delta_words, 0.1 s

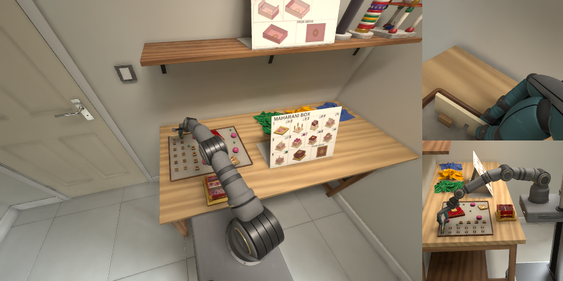R -207 674 653, -33 94 -8, -22 0 97, 0, tips 13 31 104, 17 43 106, 4 45 105. Base. Camera 715, 0 75 67, 100 0 0

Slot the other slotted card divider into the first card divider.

R right 0 open 1t501510496i500497499m500498499 B500500500
